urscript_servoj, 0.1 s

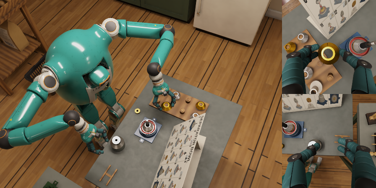R joints 54 88 -31 133 -102 75 -43, 432 -269 200, 47 13 -87, 26 -97 0, 46, tips 0 -32 145, 12 31 146, -12 31 147. L joints 75 59 -57 116 -120 77 -47, 522 128 144, 48 -17 -86, -48 -87 -10, 53, tips 0 36 145, 12 -33 146, -12 -36 146. Torso joints 473. Base. Camera 950 -455 1397, -40 37 -84, 76 65 -7
servoj([0.9438, 1.5375, -0.5353, 2.3293, -1.7848, 1.3086, -0.7457]) # right
rq_move(162) # right
set_thumb([0.000, -0.032, 0.145]) # right
set_index([0.012, 0.031, 0.146]) # right
set_middle([-0.012, 0.031, 0.147]) # right
servoj([1.3091, 1.0219, -0.9966, 2.0230, -2.0915, 1.3399, -0.8214]) # left
rq_move(148) # left
set_thumb([0.000, 0.036, 0.145]) # left
set_index([0.012, -0.033, 0.146]) # left
set_middle([-0.012, -0.036, 0.146]) # left
set_torso([0.473])
set_base([0.000, 0.000, 0.0000])

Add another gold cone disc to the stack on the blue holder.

servoj([0.9421, 1.5389, -0.5345, 2.3294, -1.7840, 1.3062, -0.7466]) # right
set_thumb([0.000, -0.031, 0.146]) # right
servoj([1.3758, 0.8883, -1.0242, 2.0210, -2.1285, 1.4305, -0.7127]) # left
rq_move(178) # left
set_thumb([0.000, 0.033, 0.145]) # left
set_middle([-0.012, -0.033, 0.147]) # left
